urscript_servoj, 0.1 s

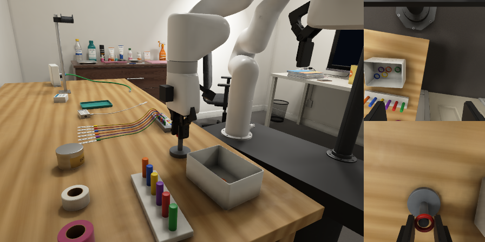R joints 143 15 -128 142 16 49 -174, 427 -229 79, -1 0 -100, 6 100 0, 25. L joints 46 -15 -8 114 -2 81 -141, 381 90 282, 0 0 -100, 0 100 0, 89. Camera 776 236 306, -57 -75 -34, -80 59 4
servoj([2.4953, 0.2670, -2.2396, 2.4843, 0.2813, 0.8506, -3.0324]) # right
rq_move(184) # right
servoj([0.8017, -0.2661, -0.1368, 1.9858, -0.0365, 1.4193, -2.4662]) # left
rq_move(0) # left

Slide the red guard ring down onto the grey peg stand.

servoj([2.4664, 0.2141, -2.1968, 2.5140, 0.2504, 0.7728, -3.0035]) # right
rq_move(206) # right
